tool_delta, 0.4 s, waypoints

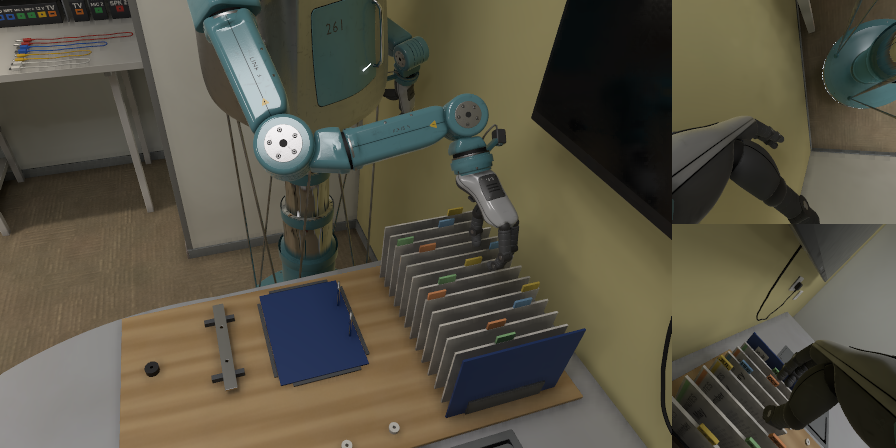R 263 585 610, 2 100 -6, 39 -6 -92, 40, tips 15 19 124, 21 74 126, 4 74 125. L 152 704 1314, -53 59 61, -65 -74 15, 96, tips 15 12 123, 21 -106 124, 4 -106 125. Base. Camera 1592, 1 66 75, 100 -2 0

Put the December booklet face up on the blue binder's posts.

R514493557494499512472t500515500i500487500m500486500 L500500500 B500500500
